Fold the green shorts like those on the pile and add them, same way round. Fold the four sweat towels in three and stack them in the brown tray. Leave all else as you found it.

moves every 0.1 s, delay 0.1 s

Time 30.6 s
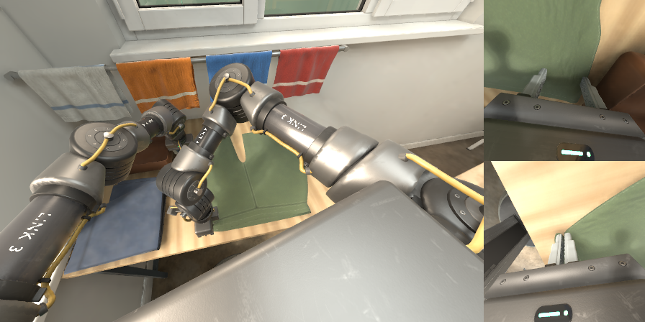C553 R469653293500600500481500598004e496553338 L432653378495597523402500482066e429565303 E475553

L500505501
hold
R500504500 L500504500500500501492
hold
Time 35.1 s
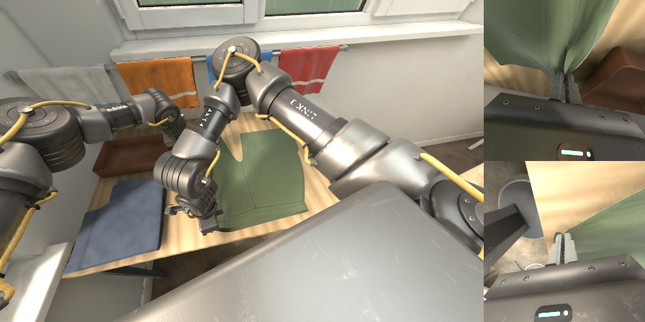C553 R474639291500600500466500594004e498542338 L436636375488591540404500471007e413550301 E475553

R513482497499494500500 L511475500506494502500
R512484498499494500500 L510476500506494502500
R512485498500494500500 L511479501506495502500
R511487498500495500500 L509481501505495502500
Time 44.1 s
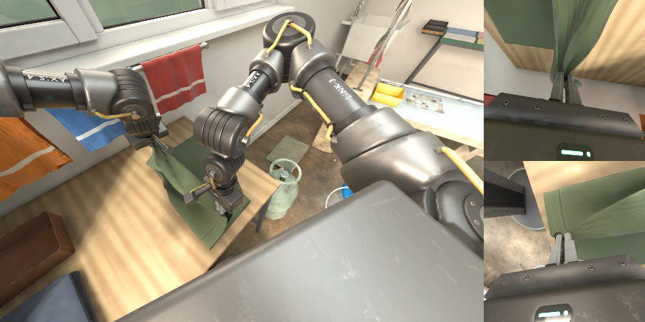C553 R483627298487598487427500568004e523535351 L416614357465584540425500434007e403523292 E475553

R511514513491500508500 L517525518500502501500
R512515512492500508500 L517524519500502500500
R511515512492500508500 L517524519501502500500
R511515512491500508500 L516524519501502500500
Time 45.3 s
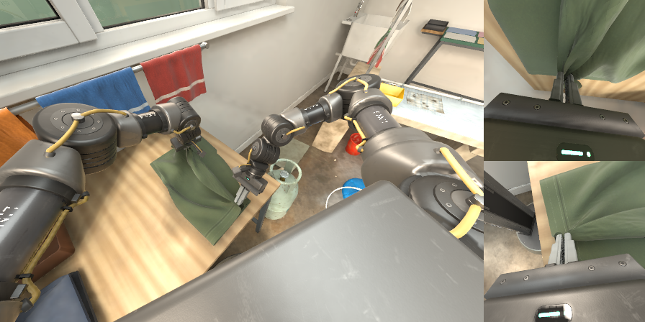C553 R495644311459579455426500568004e579565355 L435641379467584543420500441007e426554303 E475553

R508512509493501506500 L512517517e528527499
R507512507494500506500 L512516514500502500500e529526499
R504507505 L507510509e520518499
R502504502 L503504504e508507499
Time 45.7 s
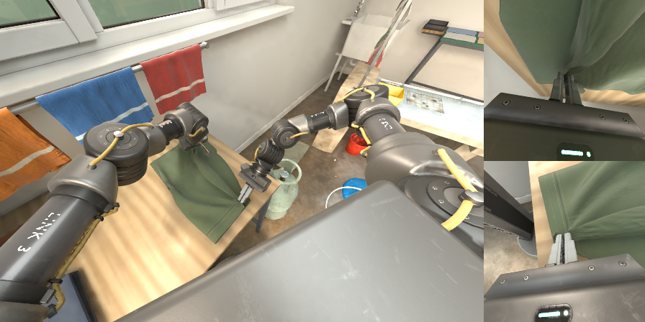C553 R498649315452571449427499568004e587571351 L440648385468584544418499442007e436565303 E475553

L500500501501500500500
hold
hold
hold
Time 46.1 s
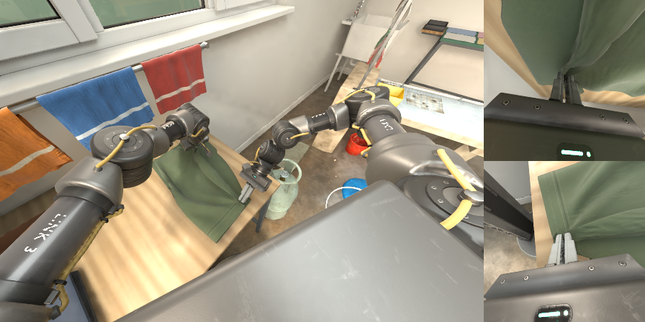C553 R498650315452571449427499568004e588571351 L440649385469584544418500442007e439567303 E475553

L499501500
L499502500501500500509
L499503501
L499503501500500500514
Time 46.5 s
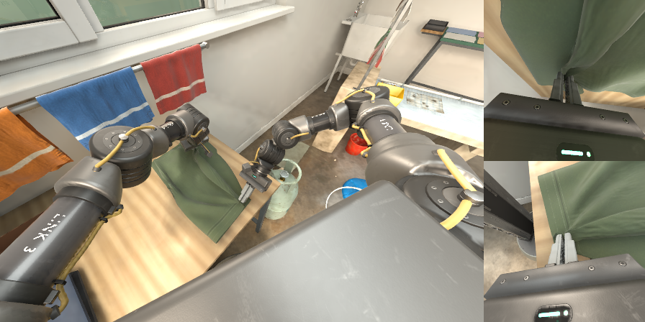C553 R498650315452571449427499568004e588571351 L440649385469584545418500443008e438567303 E475553

hold
L499501500500500500500
hold
hold
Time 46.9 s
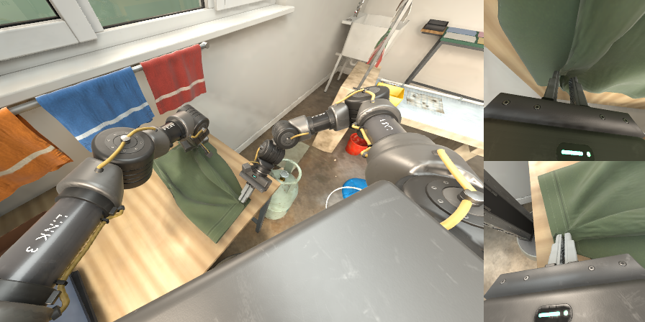C553 R498650315452571449427499568004e588571351 L440650385469584545418500442021e439568303 E475553

R500500500
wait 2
R499500499499500500500 L500500500 B500500499
R498500499 L502500501 B501500496
R497500498500499500500 L506500502500501500500 B501500491
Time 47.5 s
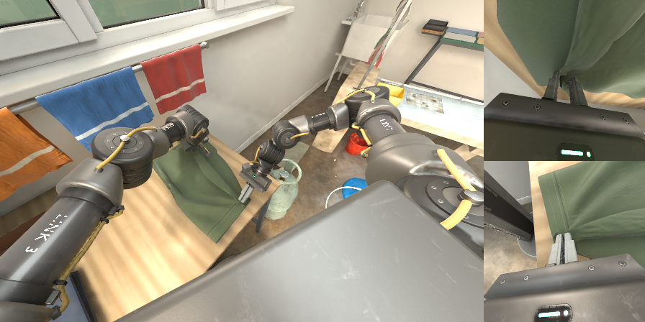C553 R498650315452571448427500568004e588571351 L440650385469584545418500442021e438568303 E475553

R497500498 L511500504500502500500 B502500485
R497500497500498500500 L514501505500502500500e514508497 B503500482
R496500497500498500500 L513500505500502500500e510512497 B503500479
R493501497500497500500 L509501503e504512497 B503500479
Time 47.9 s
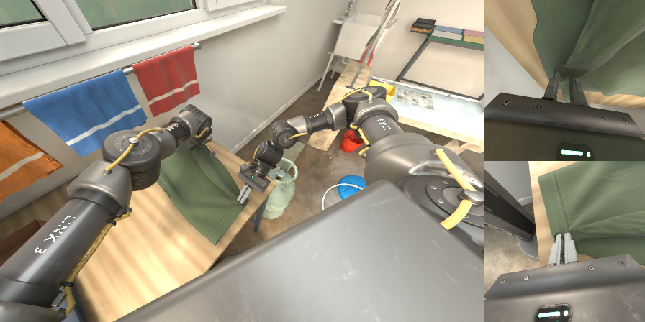C553 R497649314453571447425500566004e585572352 L444650387470584546417500444021e442569302 E475553

R490500496500497499500 L504500502500501500500 B503500479
R489500495500496499500 L501500500 B503500482
R490500496500496500500 L498501500e498498501 B502500485
R491500497500497500500 L494500498500499500500e497496502 B502500489
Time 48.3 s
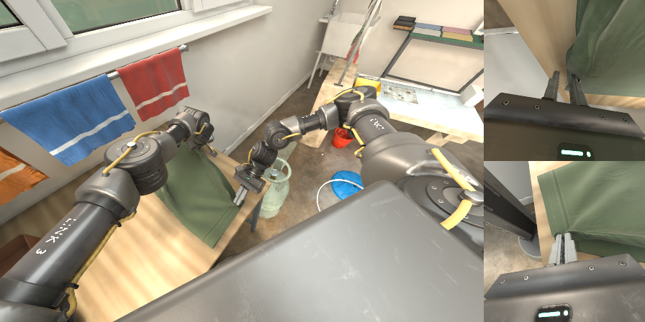C553 R493650313456571445422500563004e580572353 L445651387470584546416500445021e443573301 E475553

R492500498500498500500 L491499497500498500500e492493501 B501500494
R492500498500498500500 L489499495500498500500e488492502
R492500499500498500500 L487500495500498500500e487491501
R494500499500498500500 L490500496
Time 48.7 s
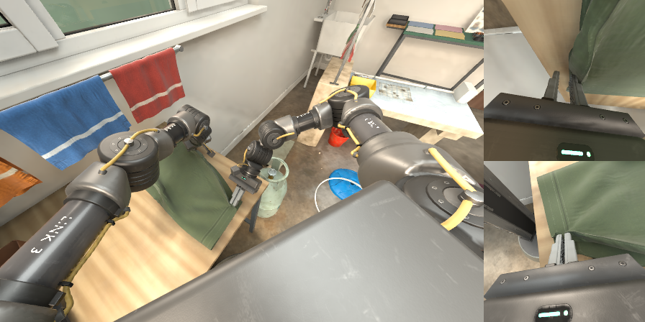C553 R490650312457571444420500561004e577572354 L442650386469584545417500444021e441570302 E475553

R496500500 L494499498500499500500
L498500499
hold
hold
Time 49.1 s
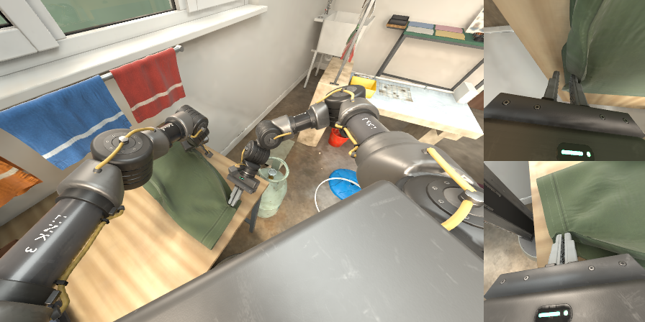C553 R489650312458571443419500559004e574573354 L440650386469584545418500443021e438569303 E475553

R500500500500500500536 L501499500
R500500501 L503496501
R502499502 L507488502500501500500
R503498504500500500523 L511478501
R506496508502500499500 L511470496499499498500
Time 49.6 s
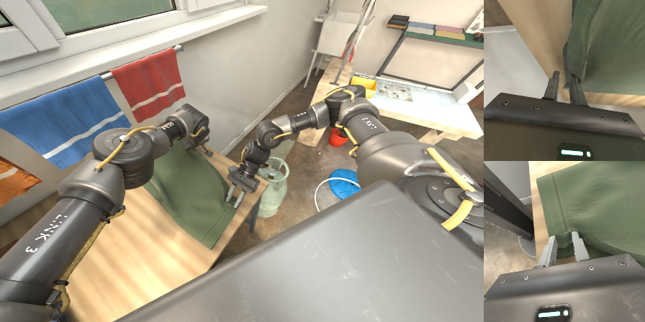C553 R489650312458571443419500559036e575572354 L441648386469584545418500443021e439568303 E475553

R509493512503500498504 L508466489498497496504
R511489515504500497500 L504465482497495495500
R511487515504500497500 L502467477497495494507
R508487511505500496500 L503472474497493494500
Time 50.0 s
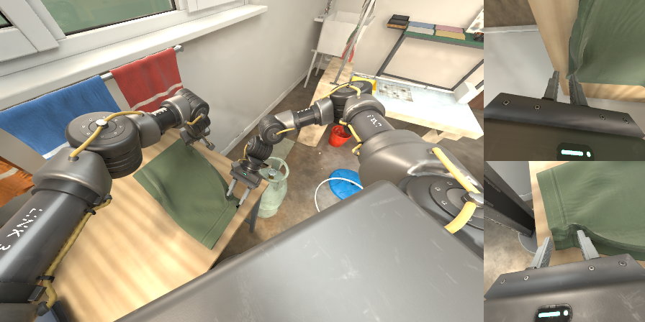C553 R492647316459573445420500559049e577569354 L444636382471586542420502441023e434558304 E475553

R505489507505500496500 L503479473497490493503e482480498
R502491503506500496500 L505486472497487493500e489482498
R501492502506500496503 L504488470497485493503e490481498
R501492501506500495500 L505489468498484493500e489480497
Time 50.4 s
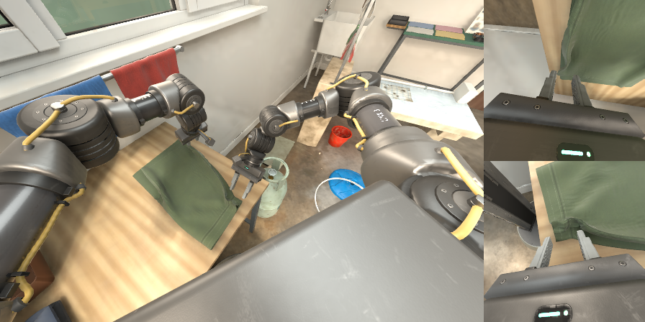C553 R495643320463579451420500560049e578563355 L446627372474589536428507431031e426550303 E475553

R500492501506500495500 L505489467498483493504e490476496
R499492501506500495500 L506490465498483492500e490476496
R499492501507499495500 L506491464497483492504e490475495
R500493501507499495500 L506492463497483492500e490477495
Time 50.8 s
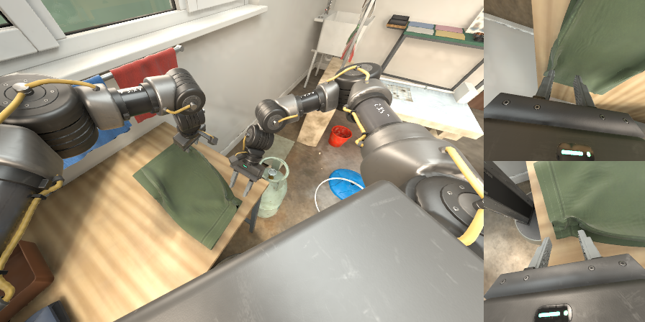C553 R495640320468585457420500560052e575558356 L448623360475593529445511417038e422541302 E475553

R500493500507500495503 L507493463497482492503e491476494
R499494500506500495500 L507495462497482491500e490477493
R499495501506500495500 L508495463497482491504e491476492
R499495501507500495500 L507496463497482492500e491477492
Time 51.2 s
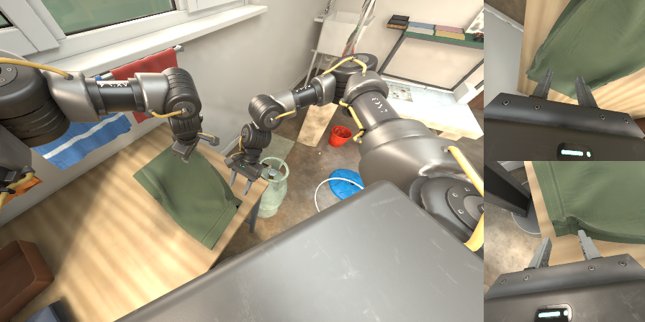C553 R495637321474590465419500559055e569554358 L451620346480596521467514406045e418532300 E475553

R500496501507500495500 L508497463498481492500e492477492
R500496500507500496500 L507499464498482492500e494479492
R500497501506500496500 L507500465498482493503e494485493
R499497500506500496500 L507501467498481494500e493492495
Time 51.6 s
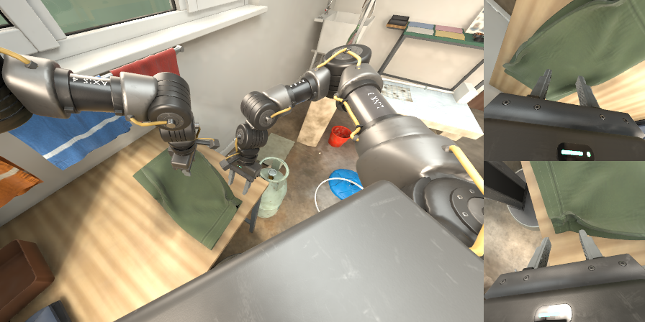C553 R495636321480594474419500559055e563549358 L453619332486598515492514401049e415523297 E475553

R498497500505500496500 L507502468498481495500e493501498
R497498498505500496500 L506503469498481496500
R497498498505500496500 L506505469498482497500
R497498497505500496500 L506506470498482497500
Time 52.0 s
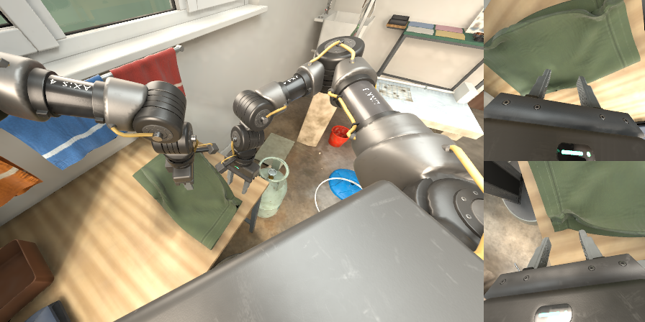C553 R494634321485597481420500559055e556546358 L456619319490599509519511402052e412522295 E475553

R497497497505500496500 L507506470498482497503
R497498496504500497500 L506506471499482497500
R496498496504500497500 L506508471499483497500
R496499496505500497500 L506509473499483496500
